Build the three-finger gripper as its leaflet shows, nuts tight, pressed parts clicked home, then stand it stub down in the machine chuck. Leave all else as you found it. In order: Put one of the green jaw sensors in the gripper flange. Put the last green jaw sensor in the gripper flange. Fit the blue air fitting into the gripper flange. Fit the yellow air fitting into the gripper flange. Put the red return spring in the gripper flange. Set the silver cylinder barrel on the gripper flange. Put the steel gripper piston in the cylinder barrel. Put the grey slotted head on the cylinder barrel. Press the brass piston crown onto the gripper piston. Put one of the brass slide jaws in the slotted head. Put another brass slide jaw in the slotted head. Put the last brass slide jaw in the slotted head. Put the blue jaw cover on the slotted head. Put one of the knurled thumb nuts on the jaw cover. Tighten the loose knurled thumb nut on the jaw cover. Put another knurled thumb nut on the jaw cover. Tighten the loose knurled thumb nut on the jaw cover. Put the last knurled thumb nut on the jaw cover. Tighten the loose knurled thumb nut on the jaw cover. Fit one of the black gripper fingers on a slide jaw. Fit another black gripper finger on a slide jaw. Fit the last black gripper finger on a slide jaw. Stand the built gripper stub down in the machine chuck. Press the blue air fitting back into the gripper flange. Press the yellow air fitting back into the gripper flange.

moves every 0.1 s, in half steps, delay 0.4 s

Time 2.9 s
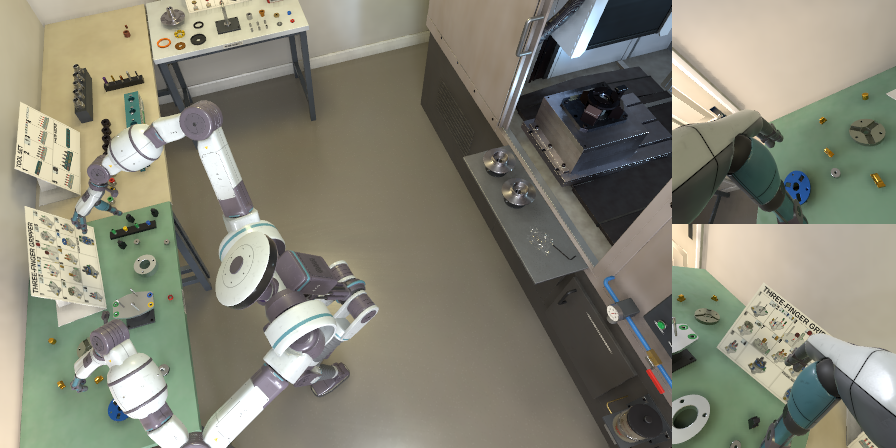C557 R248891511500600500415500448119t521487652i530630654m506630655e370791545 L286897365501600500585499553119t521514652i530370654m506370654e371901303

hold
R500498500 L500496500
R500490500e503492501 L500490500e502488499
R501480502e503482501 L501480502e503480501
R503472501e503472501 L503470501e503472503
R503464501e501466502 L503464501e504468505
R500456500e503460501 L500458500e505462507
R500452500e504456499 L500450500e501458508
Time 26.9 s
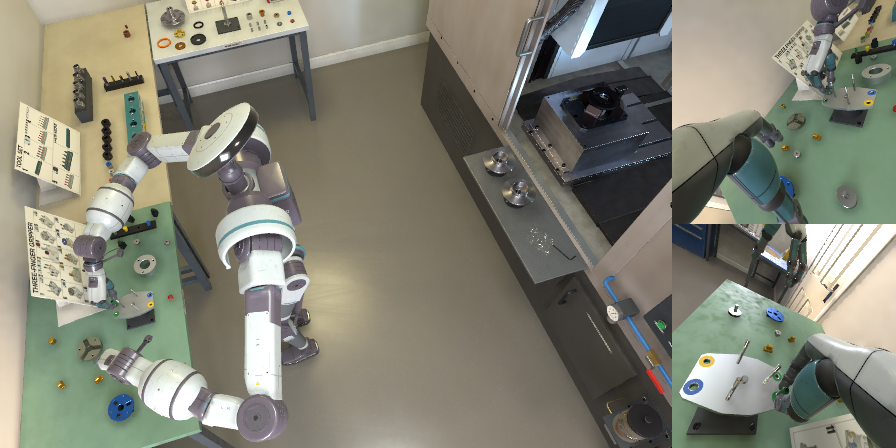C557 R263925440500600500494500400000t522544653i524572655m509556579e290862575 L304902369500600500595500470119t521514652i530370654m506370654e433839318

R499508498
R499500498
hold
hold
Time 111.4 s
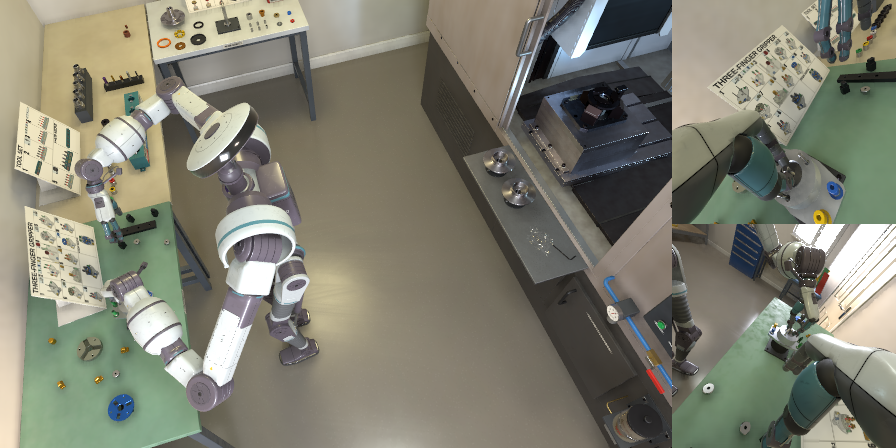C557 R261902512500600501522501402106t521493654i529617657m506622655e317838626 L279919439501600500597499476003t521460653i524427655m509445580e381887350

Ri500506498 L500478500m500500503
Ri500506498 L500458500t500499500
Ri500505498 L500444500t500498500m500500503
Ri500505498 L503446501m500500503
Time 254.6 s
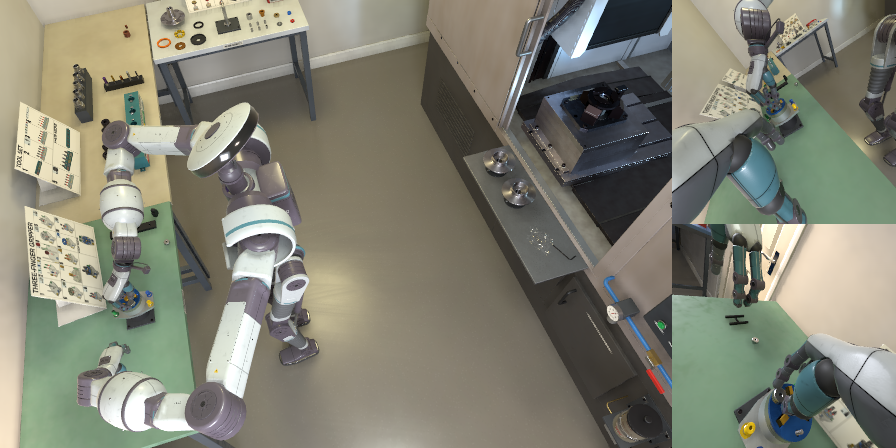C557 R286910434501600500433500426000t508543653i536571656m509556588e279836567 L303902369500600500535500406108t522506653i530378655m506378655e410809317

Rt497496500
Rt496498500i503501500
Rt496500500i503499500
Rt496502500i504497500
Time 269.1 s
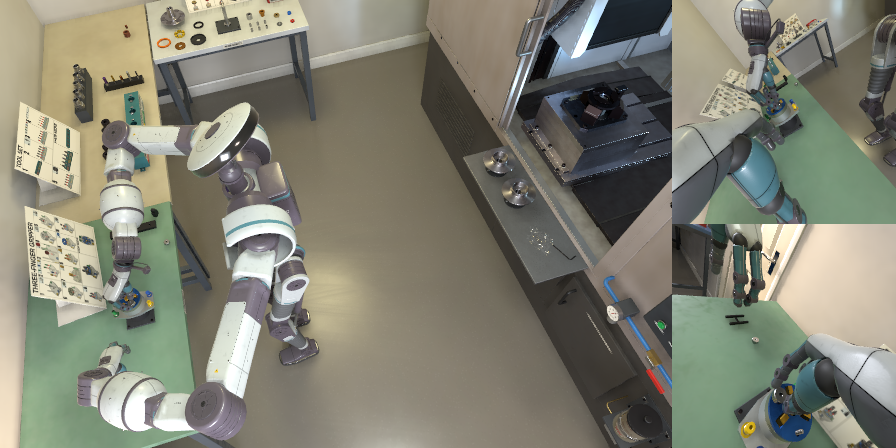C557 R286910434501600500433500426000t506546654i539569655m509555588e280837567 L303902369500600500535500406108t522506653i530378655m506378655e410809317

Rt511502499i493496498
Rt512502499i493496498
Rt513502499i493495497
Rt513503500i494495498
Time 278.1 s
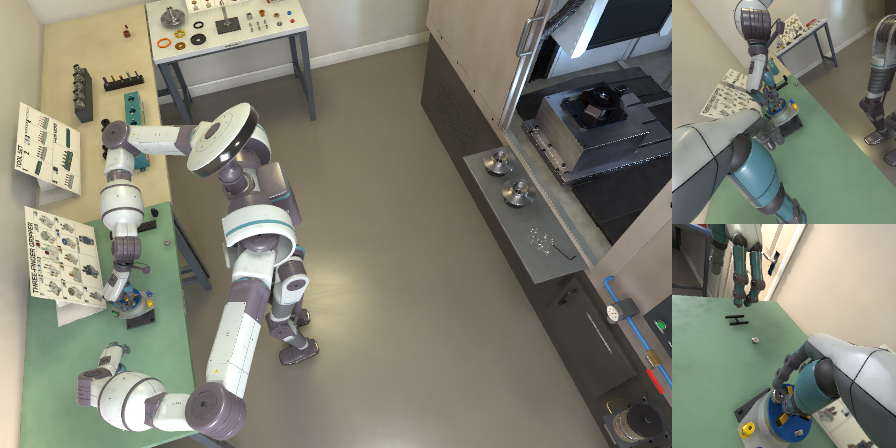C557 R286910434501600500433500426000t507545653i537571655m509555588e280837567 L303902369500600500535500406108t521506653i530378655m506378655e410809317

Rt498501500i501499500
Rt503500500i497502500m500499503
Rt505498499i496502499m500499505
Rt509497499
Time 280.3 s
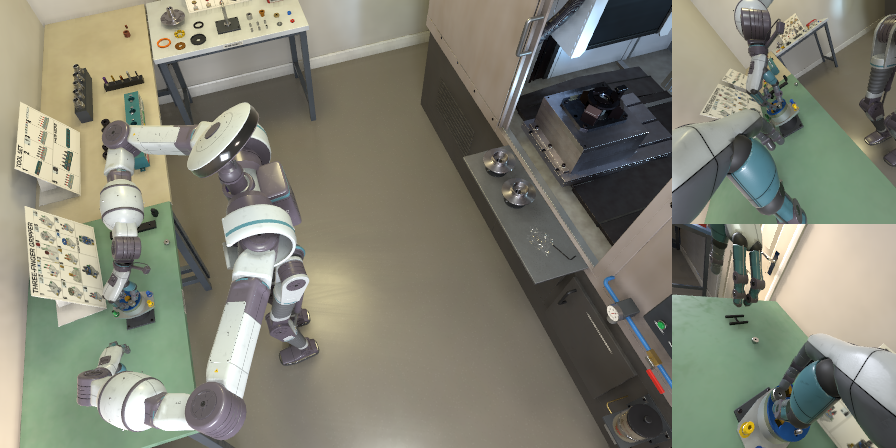C557 R286910435500600500433500426008t521536653i524575655m509553589e280836567 L303902369500600500535500406108t522506653i530378655m506378655e410809317

R502502499500536500500i502489497m500500496e497516471
R502502499502538499500t504512497i502488496m500500496
R500502500502538499500t505513497i502487496m500501497
R503502501501530502500t506515497i502486496
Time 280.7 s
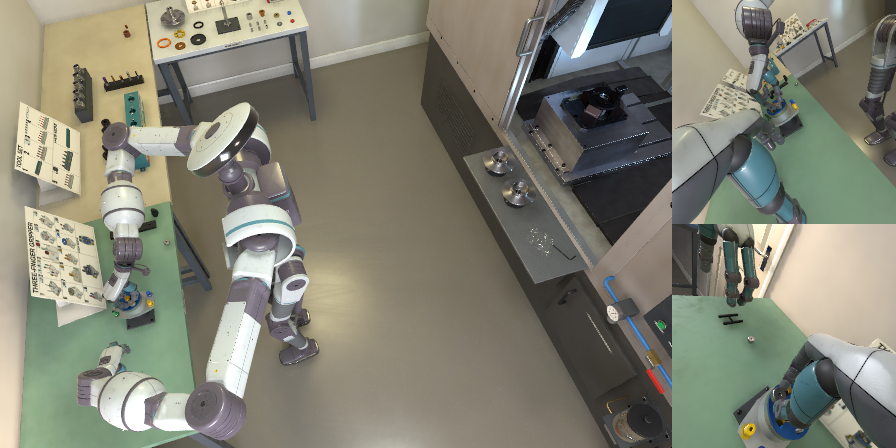C557 R286910435501600499426500433008t520536653i524574655m509554584e280838566 L303902369500600500535500406108t522506653i530378655m506378655e410809317

Rm500502499
R502502499t507514497
hold
hold
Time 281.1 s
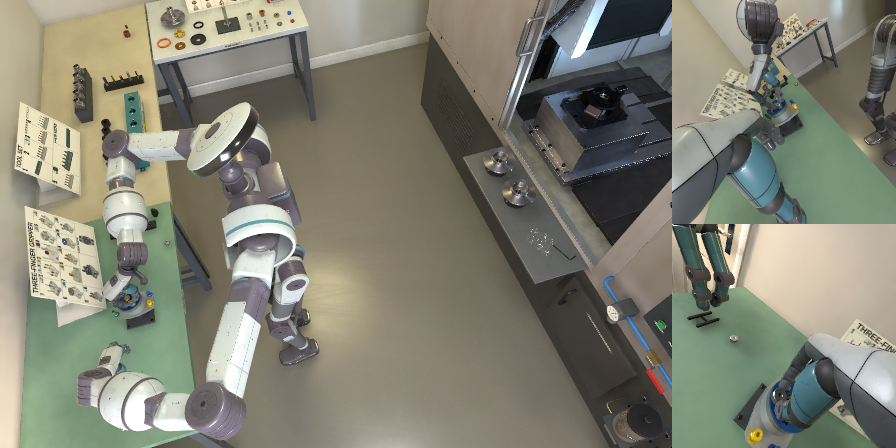C557 R286910435501600499411501455008t517536653i524574655m509554580e279841560 L303902369500600500535500406108t522506653i530378655m506378655e410809317

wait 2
Rt508514496 Lt500501500i498499500m500509499
Lt500503500i496496500m500539488
Lt500506499i493494499m501556467
Lt500506499i493495498m502553451
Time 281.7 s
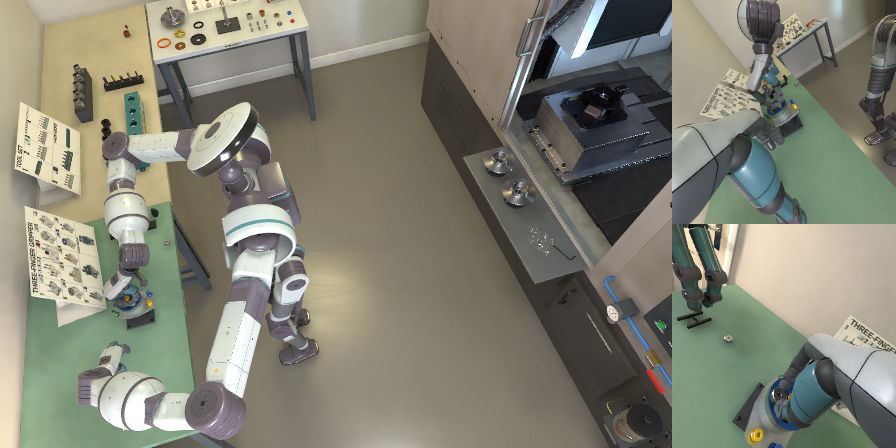C557 R285910435500600499409500458007t518537653i524574655m509556579e279843558 L303902369500600500535500406108t522506653i530378655m506378655e410809317

Lm503527455
Lm502511472
hold
Lm500502495
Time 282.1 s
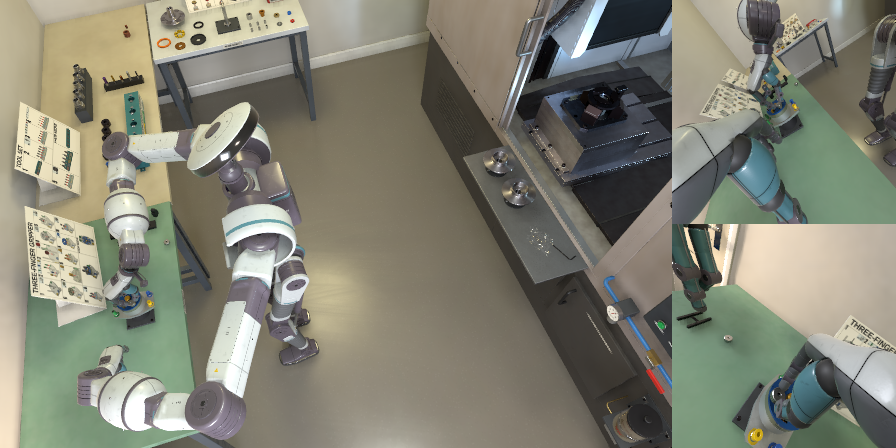C557 R285910435500600499409500458007t519537653i524574655m509556579e279843558 L303902369500600500535500406091t521511653i525372654m506427632e410809317

hold
Rt508514497
hold
hold
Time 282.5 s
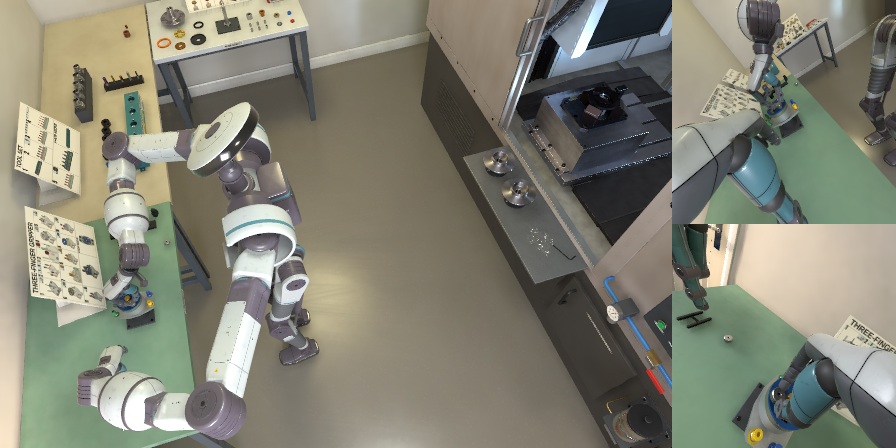C557 R285910435500600499409500458007t519537653i524574655m509556579e279843558 L303902369500600500535500406083t521513652i521374654m509445595e410809317

R500500500 L499498498
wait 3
R500500500 L500498500
hold
hold
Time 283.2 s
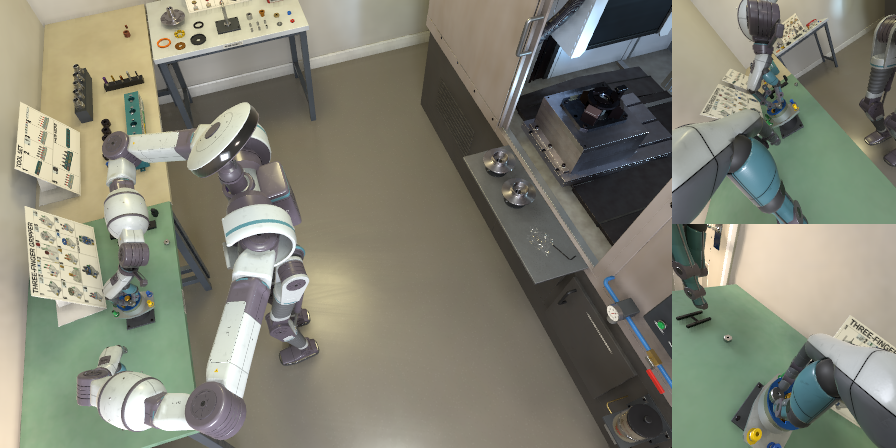C557 R285910436500600499409500458007t521537653i524573655m509556579e279842559 L303901369500600500535500406083t521513652i521374654m508446593e410809317

Rt506510497i501492497
Rt503505499i500496499m500499502
Rt501503499i500498499m500500501 L492510501t500492502i500504501
Rt499500500i500499500m500500499 L475524503500502500500t500489502i500507501
Ri501500500m500501499 L455544507t500487501i500509500
R499502498t500499500m500500499 L438562512500504500500t500489500i500507499
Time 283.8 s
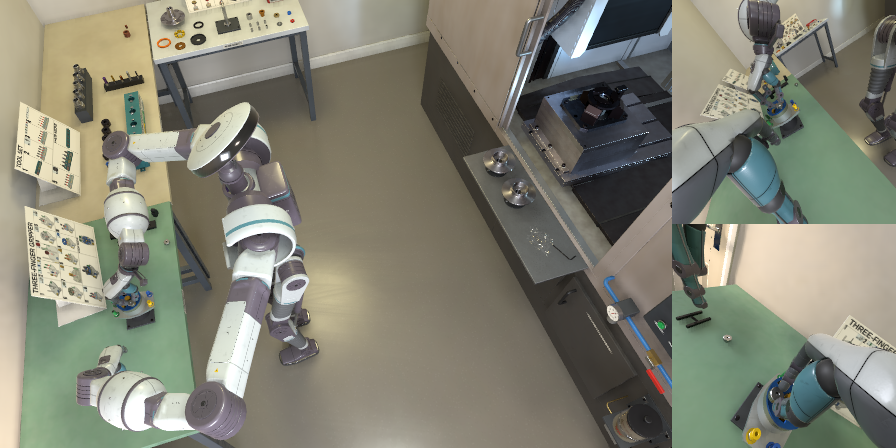C557 R285910436500600499409500458006t522538653i524573655m509556579e279842559 L303901369500600500535500406083t521513652i521374654m508446593e410809317

R499490498t501499500i500500499 L425570513t500491499e407520520
R500472500t501498500i500501500 L424572513501504502500t500491500i500505499e405524525
R494460522499496498500t501495500i499505500m500500501 L423570512499504503500t500491500i500507500
R482466561501490497500t500492500i498511500m500500502 L425572513499504503500t500489500i500510500
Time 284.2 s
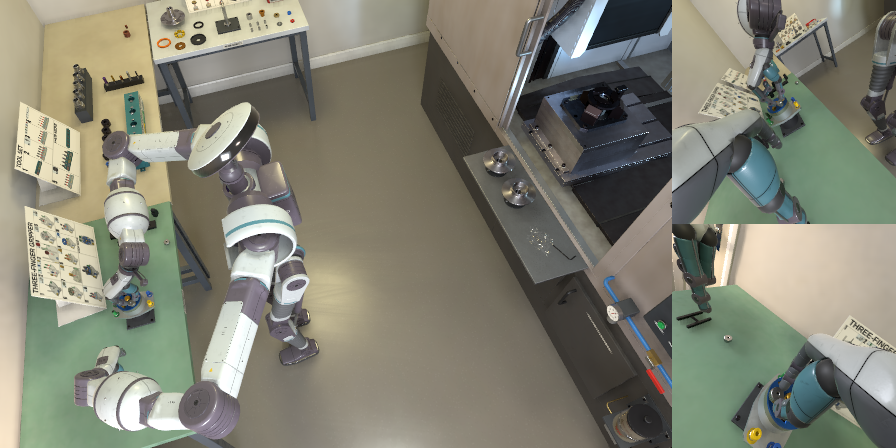C557 R285910436500600499409500458008t521537653i524575655m509556579e279842559 L299906370500600500534500406068t522503654i521383656m508446593e403810317

R471480594500486500500t500495500m500499509e525468615 L431568515498504501500t500490500i500511500
R465490607500484500500t500498500m500499505e535468630 L437558515498504501500t500491500i500511500
R464498609499482498500t500501500m500497507e547470632 L451544511t500491500i500511500
R465500607499482498500m500499505e556472628 L465532505499502503500t500491500i500505500
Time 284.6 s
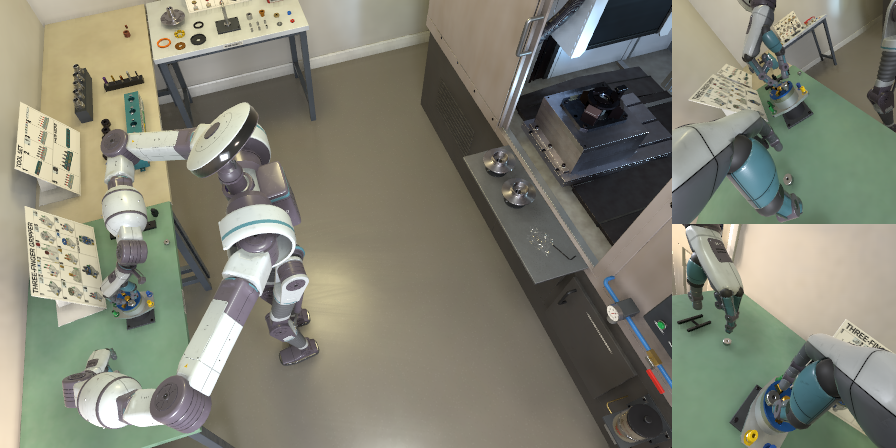C557 R285905437500600499410500457011t522534653i524576655m509556579e279839561 L283921372500600501532500405053t522491653i522391655m508446593e383815323

R468498603500482500500m500499505e562472622 L481520501t500498500i500505500
R467498601500482500500e567472613 Lt500498500i500504500
R466500604500482500500m500501503e570472605
R465500607500482500500e574472598 L500500500t500494499i501507499m500500498
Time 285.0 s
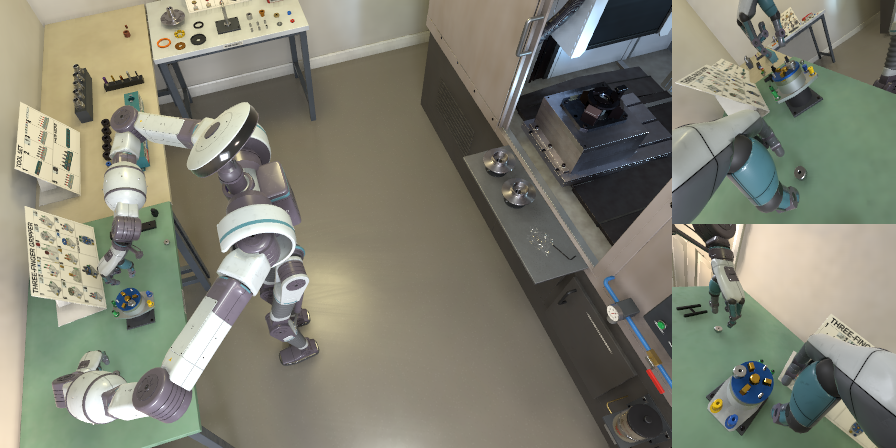C557 R278902458500600500415500447020t522530653i522585655m509554586e286833586 L269933375501600500529500404034t522480653i522405655m508446593e368824330

R465500607499482498500e577476590 Lt500498500i500501500m500500499
R464498603499484498500e575476580 Lm500500501
R468500597500484500500e570478567 Lm500500501
R473500584500486500500
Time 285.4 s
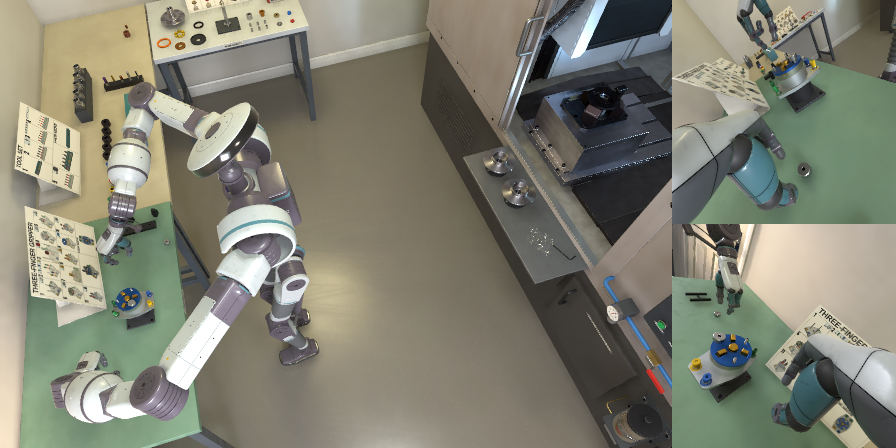C557 R271902479500600500423500436019t522530653i522586655m509553591e300827610 L267936375500600500528500404027t521475653i522410655m508446593e365826331

R477498565500490500500
R484500545502492499500
R490502528
hold
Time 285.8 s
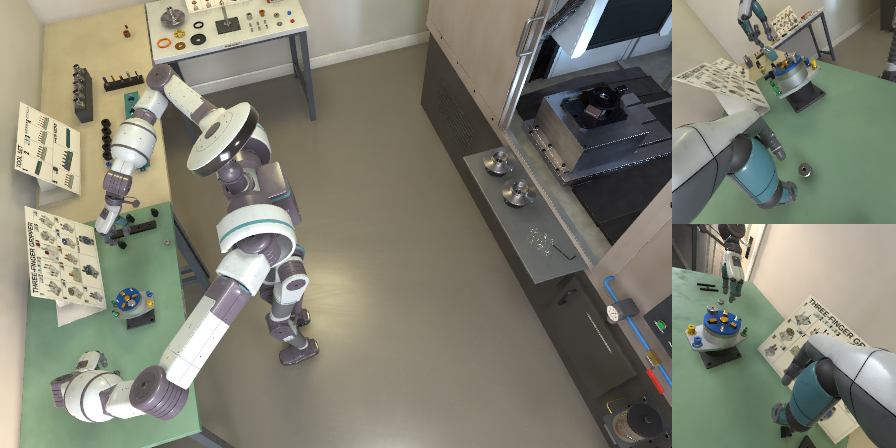C557 R265902501500600500432500426019t522530653i522586655m509554592e316822628 L267936375500600500528500404025t521473653i522411655m508446593e365826331

R499500503
hold
hold
hold
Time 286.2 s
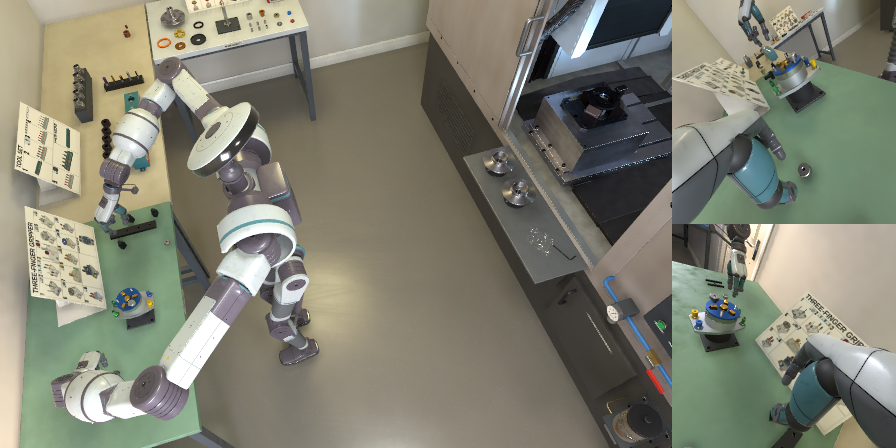C557 R261902512500600501437501422019t522530653i522586655m509554592e323821634 L267936375500600500528500404025t521474653i522411655m508446593e365826331

hold
R502502499 L500502500
hold
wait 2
L510506504
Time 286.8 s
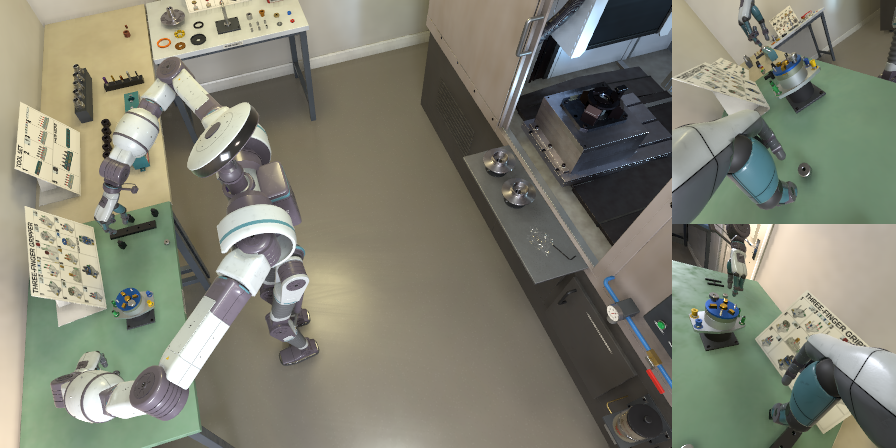C557 R261902512500600501437501423019t522530653i522586655m509554592e323820634 L267936375500600500528500404025t521474653i522411655m508446593e365826331

L520514507
L524520506
L524522506e510504494
L517524506e506506498
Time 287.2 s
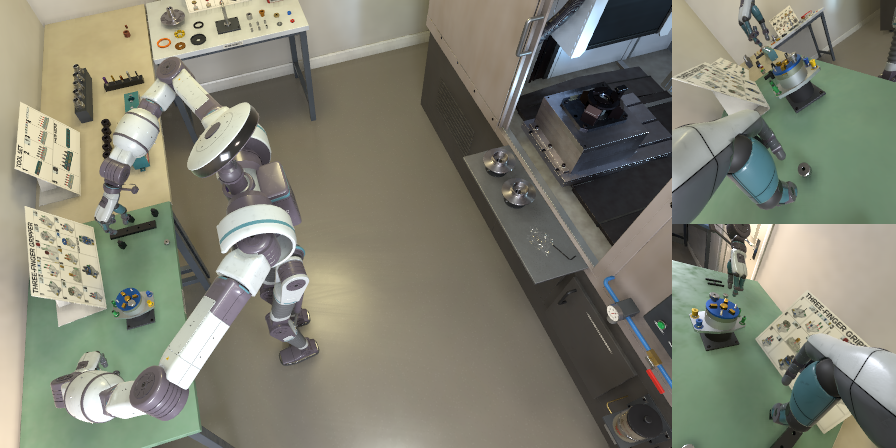C557 R261902512500600501437501423019t522530653i522586655m509554592e323821634 L267936375500600500528500404025t521474653i522411655m508446593e365826332

L510524504e501510502
L503516501e499510503
L500514500e497508503
R500502500 Le498506501
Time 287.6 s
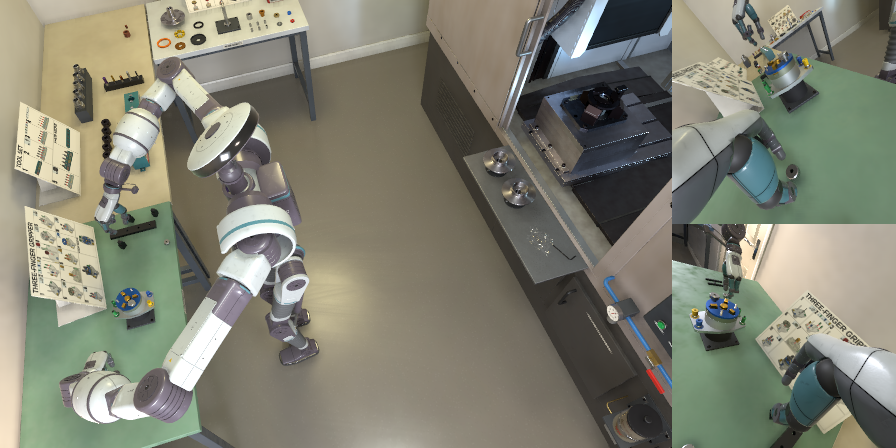C557 R261902512500600501437501423019t522530653i522586655m509554592e323821634 L272940376500600500528500404025t521474653i522411655m508446593e368827330

L498500501
hold
hold
L500500500t500497500i500503500
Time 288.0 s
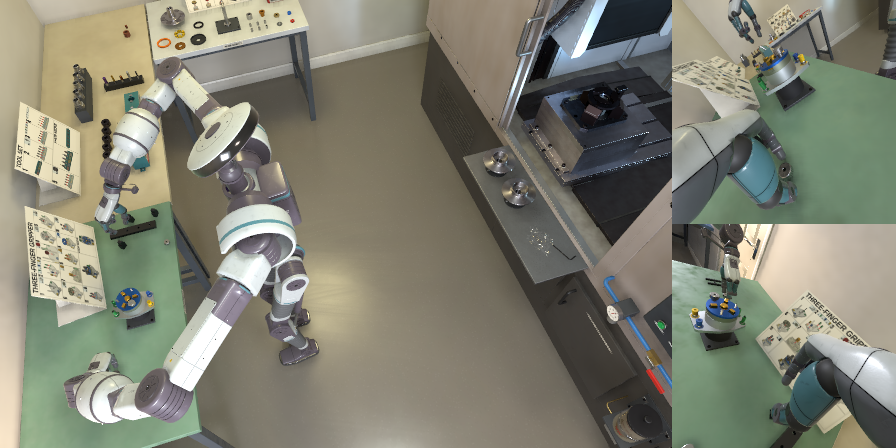C557 R261902512500600501437501423019t522530653i522586655m509554592e323821634 L273944377500600500528500404025t521474653i522411655m508446593e368829331

Lt500494500i501506500
Lt500494500
Lt500495500i501506500
Lt500495500i501506500
Li500506500
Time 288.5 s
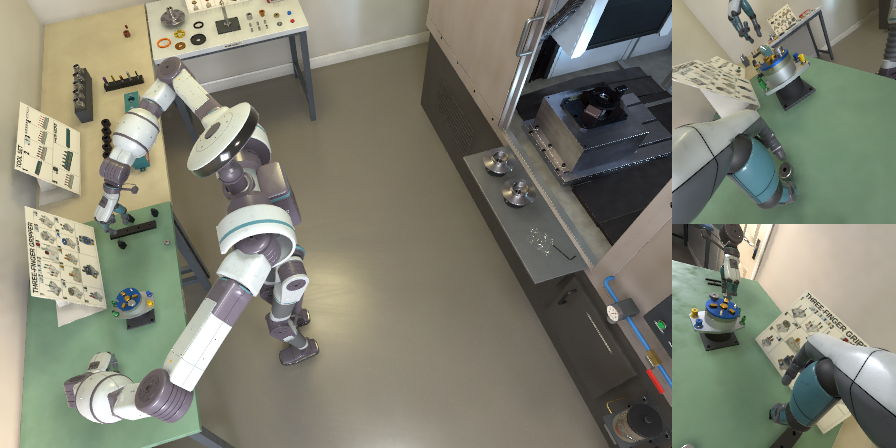C557 R261902512500600501437501423019t522530653i522586655m509554592e323821634 L273944377500600500528500404023t522472653i522412655m508446593e368830331

Lt499495500i500506500
Lt499495500i500506500
Lt500498499i500502499
L500496500t501495498i501505498m500500498
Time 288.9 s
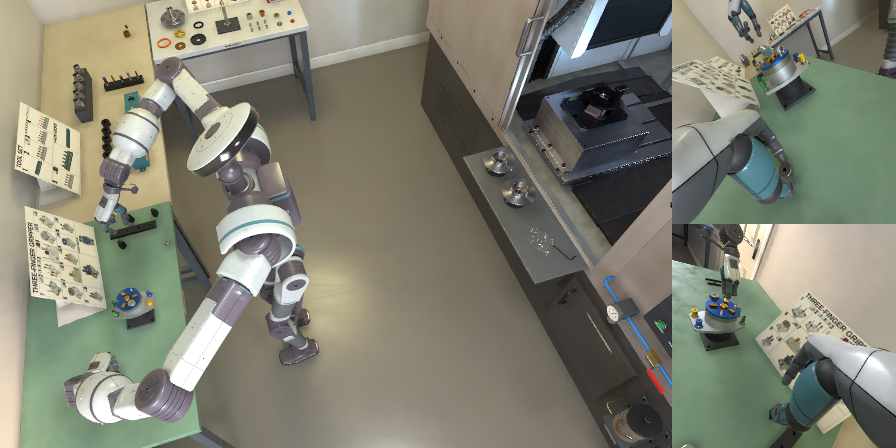C557 R261902512500600501437501423019t522530653i522586655m509554592e323821634 L273944377500600500528500404012t522465654i524420655m508446593e368830331

L500492500t501493498i501507498m500501496
L500478506i501507498
L500464517t501493498m500500496e503474497
L499446541m500500496e499462496
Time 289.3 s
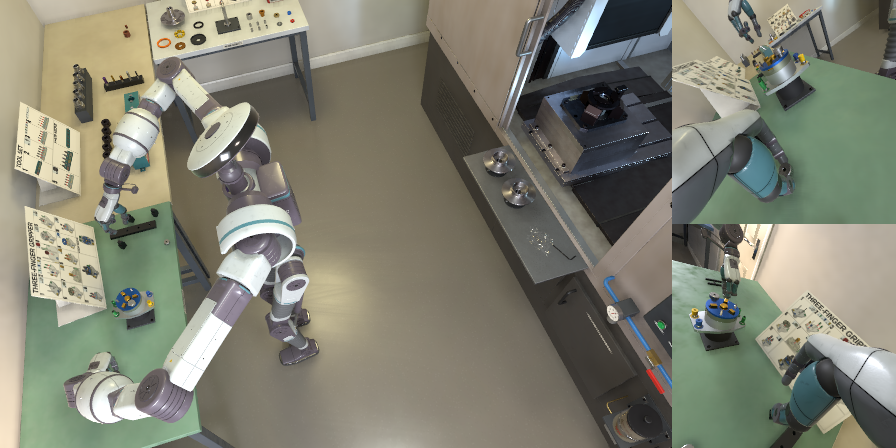C557 R261902512500600501437501423019t522530653i522586655m509554592e323821634 L273944377500600500528500404009t521464654i523423655m508446593e368829331

L498436565502498499500m500500496e494456500
L499434582m500500496e488454503
L495432584e483452507
L499438584t501493499m500500496e478456511
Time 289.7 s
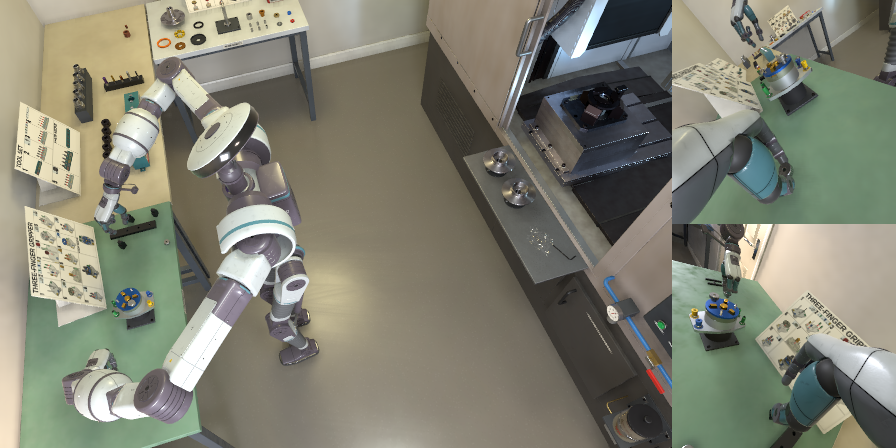C557 R261902512500600501437501423019t522530653i522586655m509554592e323821634 L273938379500600500528500404008t521463653i524423655m509446588e368827330

L498436585e479454513
L497434583500498500500m500500497e476452516
L499438584m500499498e473454519
L498436585e472452522
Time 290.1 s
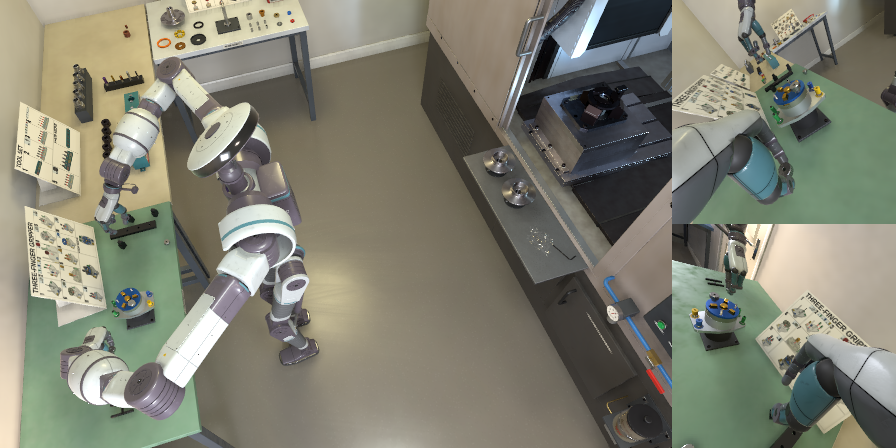C557 R261902512500600501437501423019t522530653i522586655m509554592e323821634 L272924396500600500529500404008t521463653i524423655m509446584e366817330

L498436585502500499500m500498498e469450525
L498442587e466452529
L498454587e463458532
L497486572e463476532
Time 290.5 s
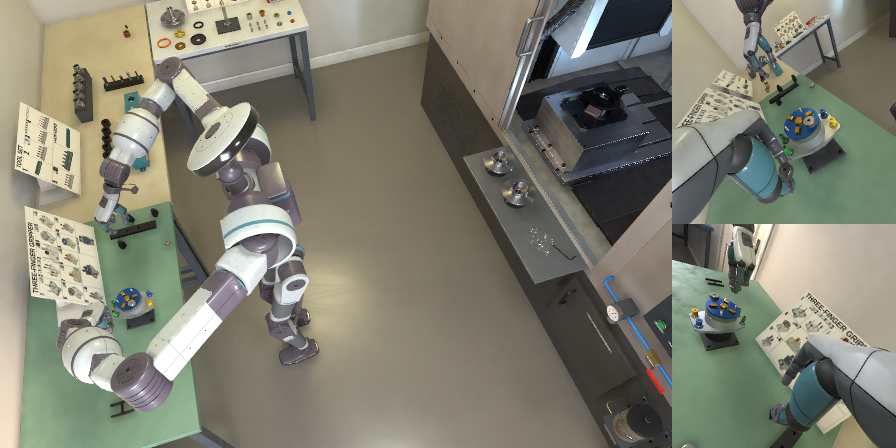C557 R261902512500600501437501423019t522530653i522586655m509554592e323821634 L272911414500600500530500405009t521463653i524423655m509446580e361807334

L497522553
L500540526
L499534507503498501500
L499518498
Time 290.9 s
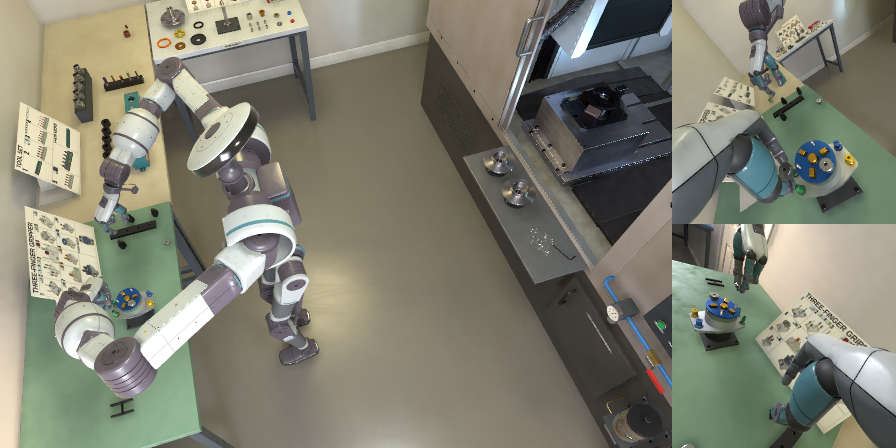C557 R261902512500600501437501423019t522530653i522586655m509554592e323821634 L271900432500600500530500405009t521463653i524423655m509444578e353796340

hold
hold
hold
hold
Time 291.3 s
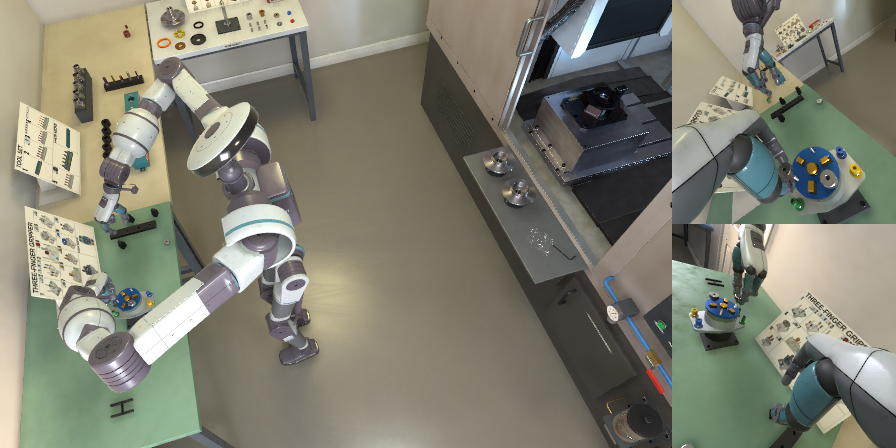C557 R261902512500600501437501423019t522530653i522586655m509554592e323821634 L271907437500600501531501405009t521463653i524423655m509444578e348798344

L502502499498502501500
L504504499496502501500
L504506500
L503506501498500501500
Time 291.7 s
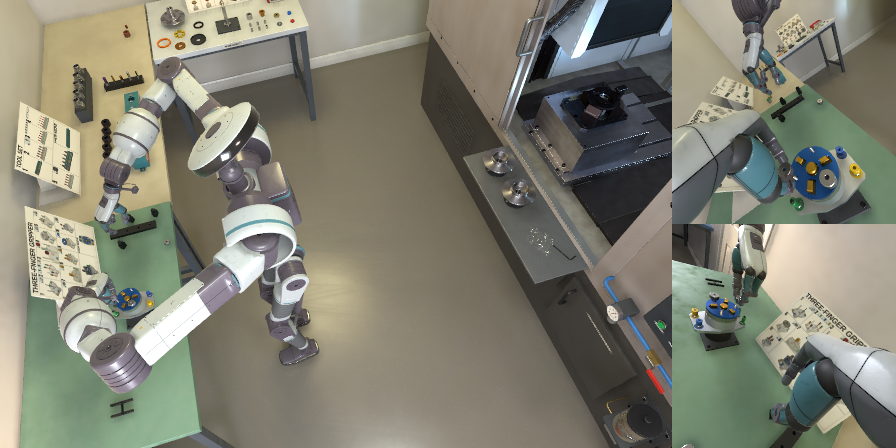C557 R261902512500600501437501423019t522530653i522586655m509554592e323820634 L271907437500600501531501405009t521463653i524423655m509444578e348799344

L501506502
L500506500
L500506500
L500506500
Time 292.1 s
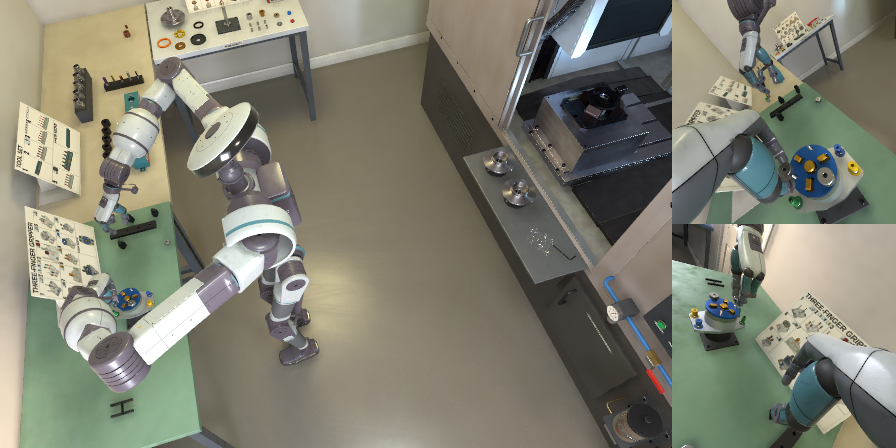C557 R261902512500600501437501423019t522530653i522586655m509554592e323820634 L271908437499600499530500405009t521463653i524423655m509444578e348798344

L500508500
L500510500
L500496500
L498488501
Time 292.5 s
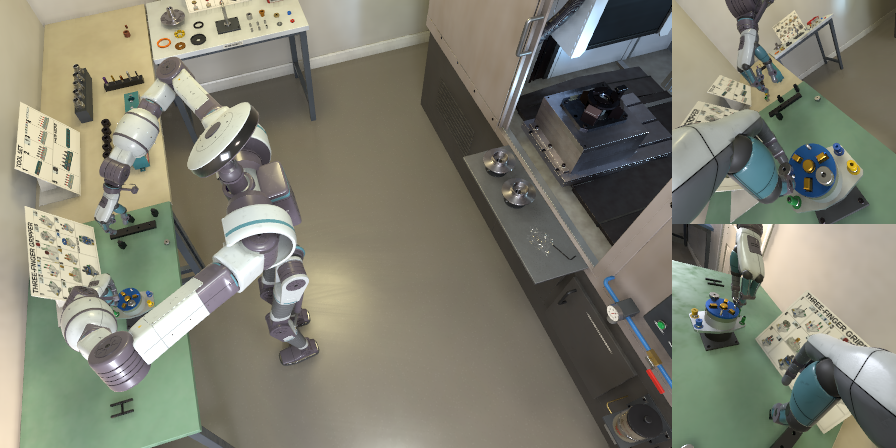C557 R261902512500600501437501423019t522530653i522586655m509554592e323820634 L271909437499600499530499405009t521463653i524423655m509444578e347799345

hold
hold
hold
Lt502492498
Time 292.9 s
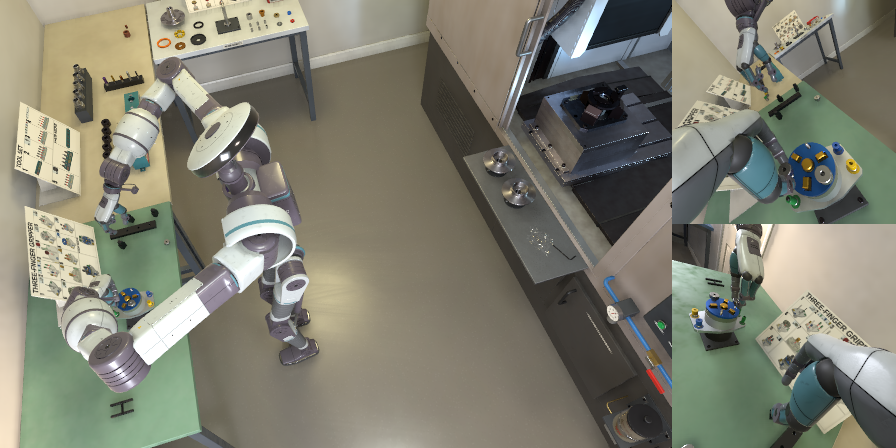C557 R261902512500600501437501423019t522530653i522586655m509554592e323821634 L271909437499600499530499405009t521463653i524423655m509444578e347799345

hold
hold
L500496500
L499496498
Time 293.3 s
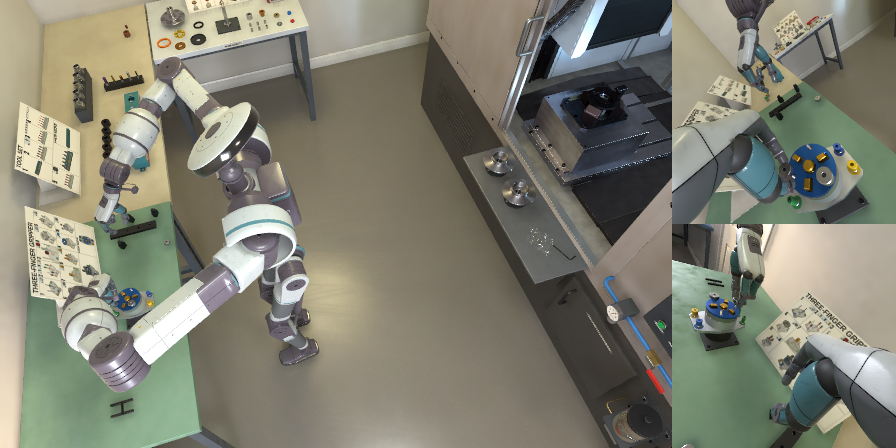C557 R261902512500600501437501423019t522530653i522586655m509554592e323820634 L271909437499600499530499405009t521463653i524423655m509444578e347799345

L497500497
hold
L502502499
L502502499
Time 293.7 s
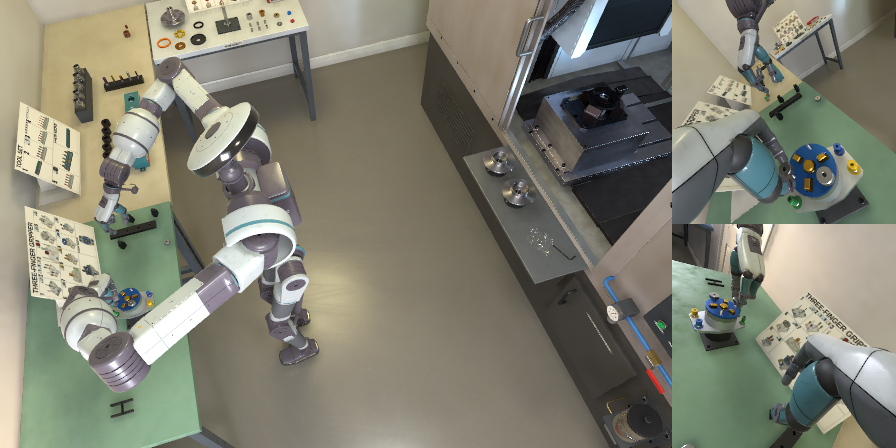C557 R261902512500600501437501423019t522530653i522586655m509554592e323820634 L271909437499600499530499405009t522463653i524423655m509444578e348799345

L502502499
L503504501
hold
L501502502
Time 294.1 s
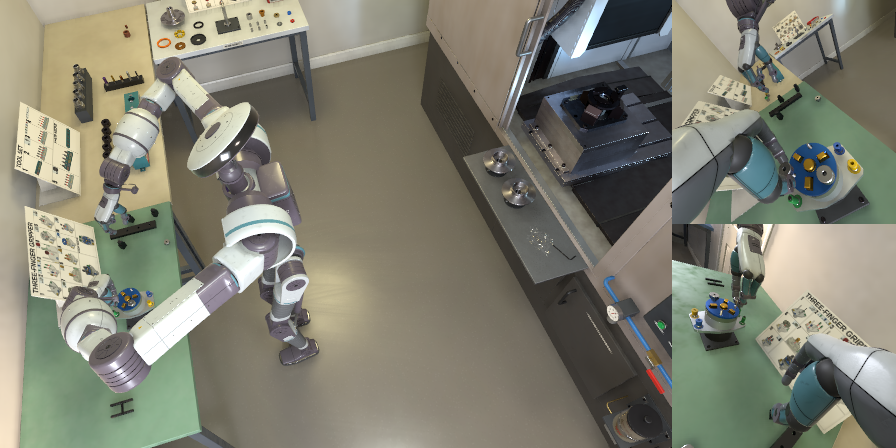C557 R261902512500600501437501423019t522530653i522586655m509554592e323821634 L271909437499600499530499405009t522463653i523423655m509444578e348799344

L499502503
L499504503
hold
L498502501
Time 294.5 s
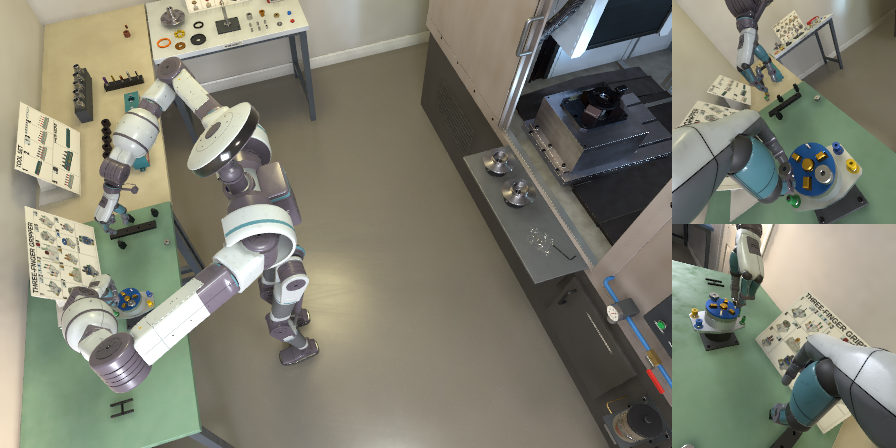C557 R261902512500600501437501423019t522530653i522586655m509554592e323820634 L271910437499600499530499405009t522463653i523423655m509444578e348800344

hold
L498502501
L498502501
hold
